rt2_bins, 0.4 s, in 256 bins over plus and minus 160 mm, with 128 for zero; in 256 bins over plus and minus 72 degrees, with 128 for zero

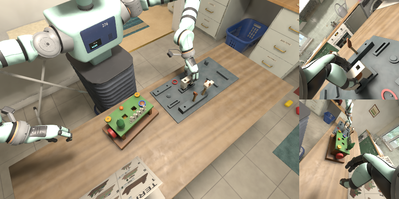R 429 -392 189, 0 0 -100, 53 85 0, 29, tips 12 18 104, 20 60 105, 5 60 105. L 520 219 89, 0 0 -100, -99 12 0, 23, tips 13 -21 104, 20 -57 105, 5 -57 105. Base. Camera 767 -285 699, -40 37 -84, 69 73 -1

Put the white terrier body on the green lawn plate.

0 128 128 128 128 128 128 162 128 128 128 128 128 128 128 128 128 122 85 174 128 128 131 229 128 128 128 128 128 128 128 128 128 128 128 128
